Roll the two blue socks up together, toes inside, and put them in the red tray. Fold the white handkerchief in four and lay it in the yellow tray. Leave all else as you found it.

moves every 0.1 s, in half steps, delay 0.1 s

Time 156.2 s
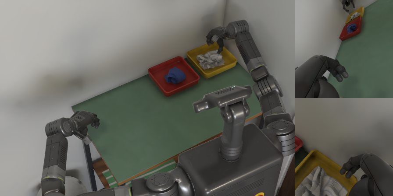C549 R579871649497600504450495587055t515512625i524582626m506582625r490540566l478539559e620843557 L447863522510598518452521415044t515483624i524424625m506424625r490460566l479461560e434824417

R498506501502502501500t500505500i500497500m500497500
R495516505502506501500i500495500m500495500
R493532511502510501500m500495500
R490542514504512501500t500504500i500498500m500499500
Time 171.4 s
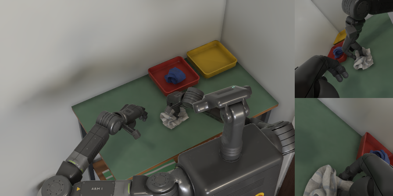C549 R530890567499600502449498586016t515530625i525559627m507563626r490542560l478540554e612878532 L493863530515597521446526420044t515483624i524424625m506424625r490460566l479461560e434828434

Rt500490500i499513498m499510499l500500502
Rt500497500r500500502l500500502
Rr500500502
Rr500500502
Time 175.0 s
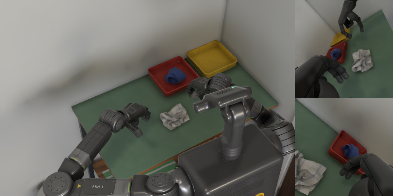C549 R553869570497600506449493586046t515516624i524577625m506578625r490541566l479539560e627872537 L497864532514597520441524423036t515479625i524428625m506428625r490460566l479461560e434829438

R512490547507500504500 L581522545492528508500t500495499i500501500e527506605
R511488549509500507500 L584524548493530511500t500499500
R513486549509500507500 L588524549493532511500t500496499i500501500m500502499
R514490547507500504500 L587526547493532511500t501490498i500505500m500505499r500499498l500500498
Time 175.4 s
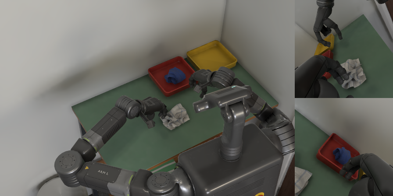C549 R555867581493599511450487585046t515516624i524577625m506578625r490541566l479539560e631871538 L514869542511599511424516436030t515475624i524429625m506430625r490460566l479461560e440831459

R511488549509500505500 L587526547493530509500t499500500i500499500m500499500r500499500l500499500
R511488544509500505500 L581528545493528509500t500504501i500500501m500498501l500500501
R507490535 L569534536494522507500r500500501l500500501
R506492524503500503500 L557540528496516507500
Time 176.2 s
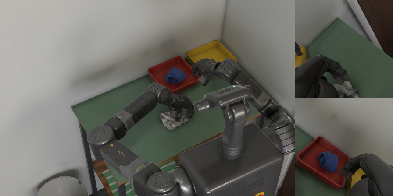C549 R558865594489598517450480584046t515516624i524577625m506578625r490541566l479539560e634868539 L539886556503600501409503459030t515475624i524431626m506430625r490460566l479461560e463837489

R499496498 L500520500
L501512498
L499504498
L499500498
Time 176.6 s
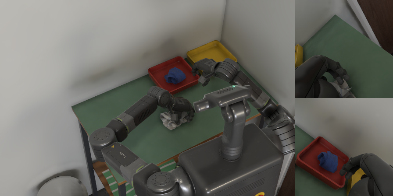C549 R558865594489598518450480584046t515516624i524577625m506578625r490541566l479539560e634868539 L539890556503600501409503459030t515475624i524431626m506430625r490460566l479461560e465840489

hold
hold
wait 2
R497496497 L497496497
hold
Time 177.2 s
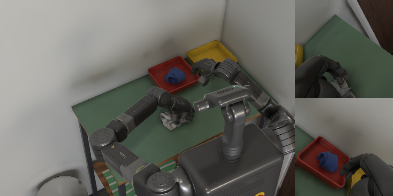C549 R558865594489598518450480584046t515516624i524577625m506578625r490541566l479539560e634868539 L539890556503600501409503459030t515475624i524431626m506430625r490460566l479461560e465840489

hold
hold
L499498498t500498500i500505499m500503500
L498498499t500495500i500507499m500505500
Lm500505500
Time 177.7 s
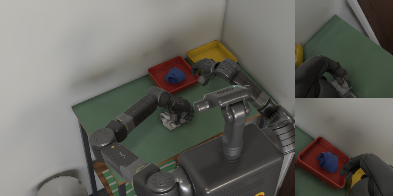C549 R558865594489598518450480584046t515516624i524577625m506578625r490541566l479539560e634868539 L539890556503600501409503459027t515474624i524434625m506432625r490460566l479461560e464840489

Lt500496500i500504500m500505500
L499500498t500496500i500504500m500505500
Li500504500m500505500
Lt500496500i500504500m500505500
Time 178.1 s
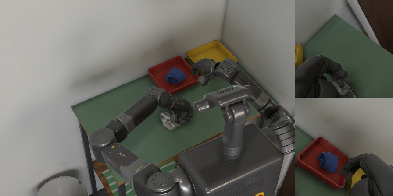C549 R558865594489598518450480584046t515516624i524577625m506578625r490541566l479539560e634868539 L539890556503600501409503459015t516469624i524440625m506438625r490460566l479461560e464840489

Lt499496500i500504500m500505500
Lt499496500i500504500m500505500
Lt500496500i500504500m500505500
Lt500496500i500505500m500505500
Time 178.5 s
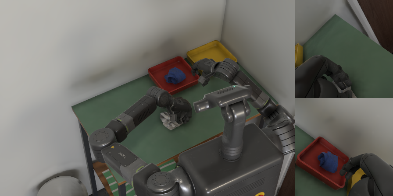C549 R558865594489598518450480584046t515516624i524577625m506578625r490541566l479539560e634868539 L539890556503600501409503459005t515464624i524445625m506445626r490460566l479461560e464840489

Lt500495500i500505500m500506500
L500498500t500495500i500505500m500506500
Lt500495500i500505499m500505499
L499496498t500492500
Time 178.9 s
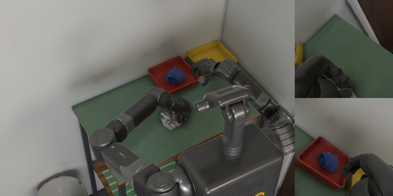C549 R558865594489598518450480584046t515516624i524577625m506578625r490541566l479539560e634868539 L539891556503600501409503459000t515462625i524449626m506449627r490460566l479461560e464840489

L499492498t501491497i499504498m500505497
L496474501t502483493i497507497m499510495r500500497l500500498
L493456504502500499500t503472489i496511495m498514492l501500497
L490448506t502471489i496511495m497515492r500500497
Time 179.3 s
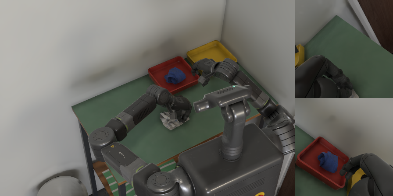C549 R558865594489598518450480584046t515516624i524577625m506578625r490541566l479539560e634868539 L538887557503600501409503459000t516460625i524453624m507450627r490460564l478461559e464839489

L490448506501500498500r500500497l501499497
L493450504501500498500
R499498498 L495458505501500498500r500500497l500500498
L496476501501500498500r500499497l500500498
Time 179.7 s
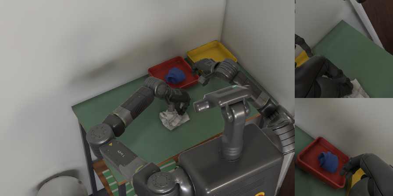C549 R558865594489598518450480584046t515516624i524577625m506578625r490541566l479539560e634868539 L537877558504600502409505459000t516458626i524453624m508449627r490460561l479460555e463835490

L498490499l500500498
Lr500499497l500499498
Ll500499498
Lr500499498
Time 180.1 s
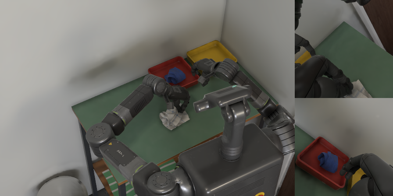C549 R558865594489598518450480584046t515516624i524577625m506578625r490541566l479539560e634868539 L536875559505600502409505459000t516458626i524453624m508449627r490459557l478459552e463834490

Ll500499499
L497490497501498498500r500499499l500499499
L490480497r500499499
L482466499503494497500e484482491
L475454501505492495500e477478485
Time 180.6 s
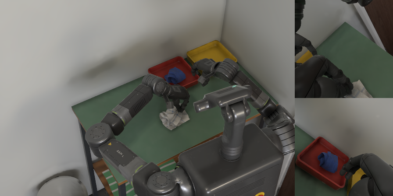C549 R558865594489598518450480584046t515516624i524577625m506578625r490541566l479539560e634868539 L536873559506600502409506458000t516458626i524453624m508449627r490458556l478458551e462833490

L470444502504490493500e476480483
L468438502505488491500e476480481
L468436502505488491500
L466434501505488491500
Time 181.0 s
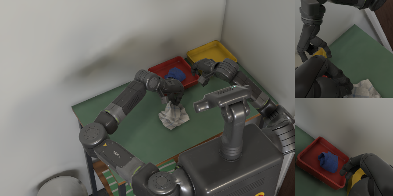C549 R557865594489598518450479584046t515516624i524577625m506578625r490541566l479539560e634868539 L529860560511599507414513451000t516458626i524453624m508449627r490457556l478458551e456827485

R499498496502498501500 L466438501504490493500
R499498496502496501500 L468438502504488493500
R498498491501490502500 L473442499506488493500
R495498486503482505500 L476446496507490491500
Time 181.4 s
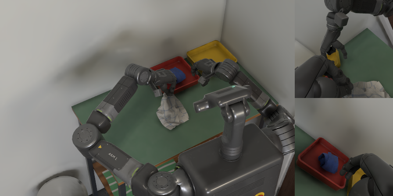C549 R557865593489598518449479583046t515516624i524577625m506578625r490541566l479539560e634868539 L523849561515598511419519445000t516458626i524453624m508450627r490457556l478458551e453824482

R495496482505472505500 L479448494507490491500
R493496479504466507500 L482452491506490493500e483480481
R492498477504462507500 L482452491506490493500
R492498475504462507500 L482454491506490493500
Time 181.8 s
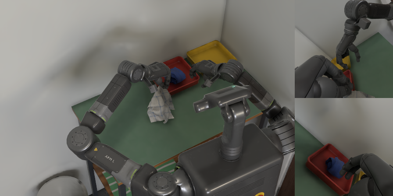C549 R556865590482597518435475572046t515516624i524577625m506578625r490541566l479539560e639869537 L519838560520597517425526440000t516458626i524453624m508450627r490457556l478458551e449821478

R490498476504464509500 L484454491506490493500
R492498477506462510500 L482454491506490493500
R492498477506462508500 L482454491506490493500
R492498477504462507500 L482456491506490493500
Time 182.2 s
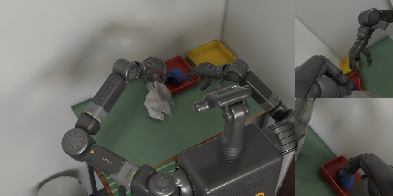C549 R553865585471595514419468550046t515516624i524577625m506578625r490541566l479539560e645868535 L515828559523595522431532435000t516458626i524453624m508450627r490457556l478458551e446818474

R490500476504462507500 L484454491506490493500
R491500479504464509500 L484454491506490493500
R493498479504466507500 L484458491505490495500
R493496481504470507500 L486464490505492495500e492484483
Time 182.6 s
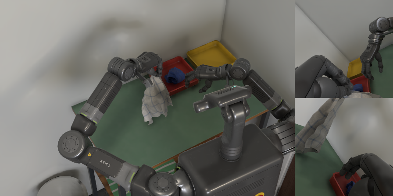C549 R551865581463592508411462525046t515516624i524577625m506578625r490541566l479539560e647868534 L511819558526592528438538432000t516458626i524453624m508450627r490457556l478458551e444816470

R494498486503478505500 L489472493505494497500
R496498491501486502500 L493480494503496497500
R498500493501492502500
hold
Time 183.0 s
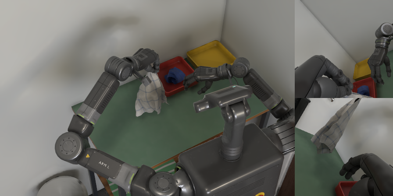C549 R550865578458591504410458508046t515516624i524577625m506578625r490541566l479539560e646867535 L509813557527591532442542430000t516458626i524453624m508450627r490457556l478458551e442813467

hold
hold
hold
hold
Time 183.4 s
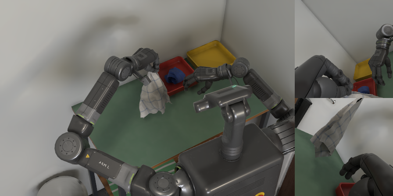C549 R550865578457590503410457507046t515516624i524577625m506578625r490541566l479539560e646868534 L509812557527591533442542430000t516458626i524453624m508450627r490457556l478458551e442813467

R501498498501500498500
hold
hold
hold
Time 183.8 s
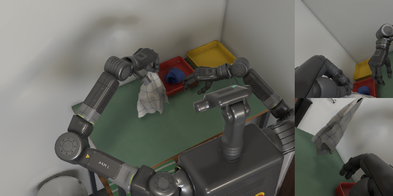C549 R550865578458591504410458507046t515516624i524577625m506578625r490541566l479539560e646867535 L509812557527591533442542430000t516458626i524453624m508450627r490457556l478458551e442813467

hold
hold
R501498498
hold
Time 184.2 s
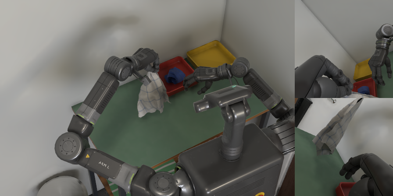C549 R550865578458591504410458507046t515516624i524577625m506578625r490541566l479539560e646867535 L509812557527591533442542430000t516458626i524453624m508450627r490457556l478458551e442813467

hold
hold
hold
hold
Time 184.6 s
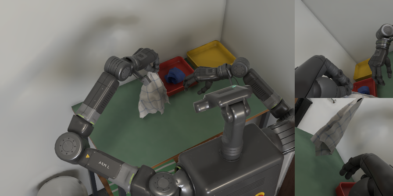C549 R550865578458591504410458507046t515516624i524577625m506578625r490541566l479539560e646867535 L509812557527591533442542430000t516458626i524453624m508450627r490457556l478458551e442813467

hold
hold
hold
hold
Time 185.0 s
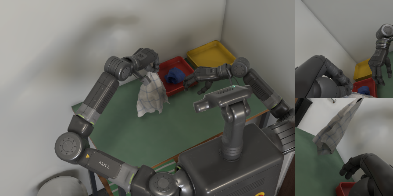C549 R550865578458591504410458507046t515516624i524577625m506578625r490541566l479539560e646867535 L509812557527591533442542430000t516458626i524453624m508450627r490457556l478458551e442813467

hold
hold
hold
hold
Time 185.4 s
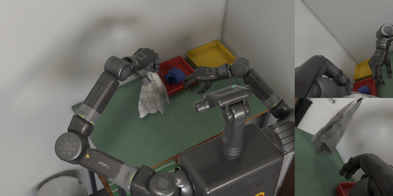C549 R550865578458591504410458507046t515516624i524577625m506578625r490541566l479539560e646867535 L509812557527591533442542430000t516458626i524453624m508450627r490457556l478458551e442813467

R497496495498502499500t500503500i500497500m500497500 L499498496500496500500
R493496494496506501500t500508499m500497499l500500499 L498498493500492500500
R489492493494510500500t500502500i500499500m500498500l500501500 L494496490502486501500
R486490492492516500500t500506499i500497500m500497500l500500499 L493496488502480501500
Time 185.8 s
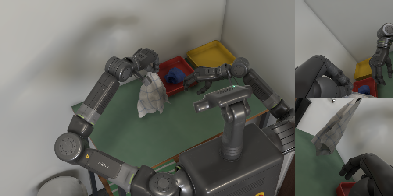C549 R549865577458591503410458509041t515519624i524575625m506576625r490541566l479539559e645867535 L509813557526591533444542428000t516458626i524453624m508450627r490457556l478458551e442813467

R478488488489522501500t500498500i500499500m500499500l500500501 L490498485500474500500
R475488485487524501500 L488500482498470499500
R473488484485526500500m500501500 L488498482500466500500
R471486486485530500500 L487498480499464502500
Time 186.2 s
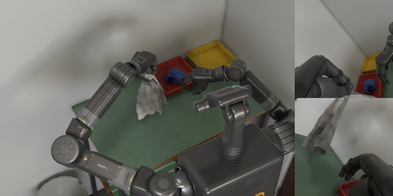C549 R545863575458591502412459526038t515521624i524574625m506574625r490541566l479539560e643868535 L506812554520591537459542419000t516458626i524453624m508451627r490457556l478458551e440810462

R469484485485530500500 L487496480500464500500
R469484483485530500500 L489496480500464500500e498478491
R471486484484530500500 L488498482500464500500e501476496
R471486484484530500500 L488498482500464500500
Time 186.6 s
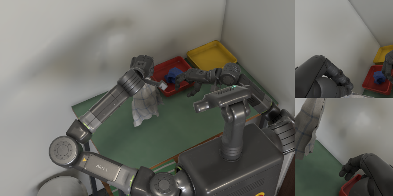C549 R539860572459591501421463549040t515519624i524574625m506574625r490541566l479539560e637871536 L503812551509591541481542411000t516458626i525453625m508451627r490457556l478458551e439806459

R471484486485530500500 L489498480500464500500
R471484486485530500500 L489498480500464500500
R471484486485528500500 L488498482500464500500
R473486484485526500500 L490496485500466500500
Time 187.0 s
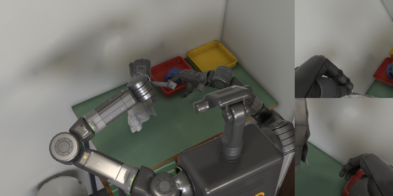C549 R532858569458591499434471569040t515519624i524574625m506574625r490541566l479539560e626872537 L500812547497591542506542410000t516458626i525453625m507452626r490457556l478458551e440802460

R478488488487522501500 L491498487499472502500
R484490489492518500500 L495498488499478502500
R489494493494512500500 L496498491500484500500
R493496494496508501500 L500498494500490500500
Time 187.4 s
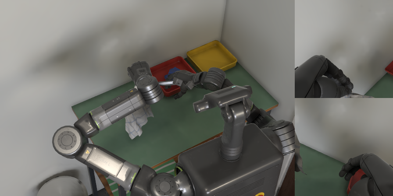C549 R527855567458591498447477582040t515519624i524574625m506574625r490541566l479539560e616872538 L497812544488590541525543413000t516457626i525453625m507452626r490457556l478458551e442799464

R497496497498504499500
L501498498
L501498498
hold
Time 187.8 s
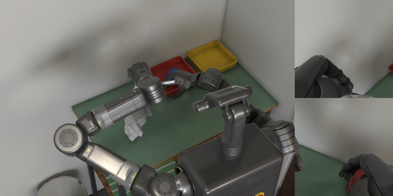C549 R526855566458591498450479584040t515519624i524574625m506574625r490541566l479539560e614872539 L497812544486590540529543414000t516457626i525453625m507452626r490457556l478458551e443798465

hold
hold
R502498499 L502498499
L504498499
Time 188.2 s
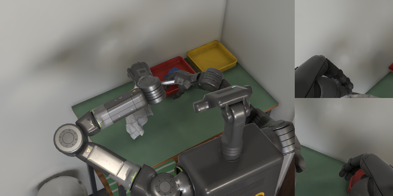C549 R526855566458591498450479584040t515519624i524574625m506574625r490541566l479539560e614872539 L497812544486590540529543414000t516457626i525453625m507452626r490457556l478458551e443798465

hold
hold
hold
hold
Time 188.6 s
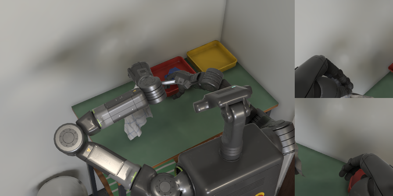C549 R526855566458591498450479584040t515519624i524574625m506574625r490541566l479539560e614872539 L497812544487590540529543414000t516457626i525453625m507452626r490457556l478458551e443798465

hold
hold
hold
hold
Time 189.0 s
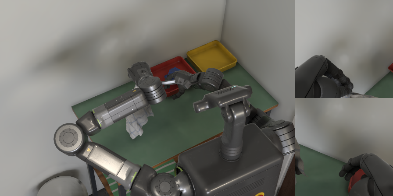C549 R526855566458591498450479584040t515519624i524574625m506574625r490541566l479539560e614872539 L497812544487590540529543414000t516457626i525453625m507452626r490457556l478458551e443798465

hold
hold
hold
R494500492500502500500t500501500i500499500m500499500
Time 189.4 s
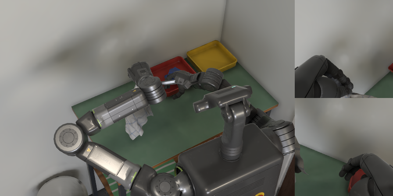C549 R526855566458591498450479584040t515519624i524574625m506574625r490541566l479539560e614872539 L497812544487590540529543414000t516457626i525453625m507452626r490457556l478458551e443798465

R484500483500504500500t500505500i500495500m500496500
R470502473500506500500
R458504464500508500500i500495500m500496500
R455504461500508500500t500503500i500496500m500496500
